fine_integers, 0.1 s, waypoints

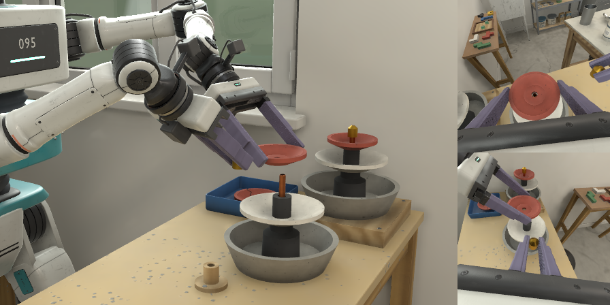R 652 -71 1021, 30 69 -66, 91 -40 -1, 21. L 673 69 1002, 74 -19 -65, -25 -97 0, 109. Base. Camera 1065 -995 1300, -41 88 -26, 91 42 0
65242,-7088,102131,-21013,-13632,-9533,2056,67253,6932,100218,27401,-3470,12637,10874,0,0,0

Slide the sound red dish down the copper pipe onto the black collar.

65231,-7083,102206,-21005,-13702,-9674,0,67922,6925,98914,27381,-3546,12695,10000,-25,1,1
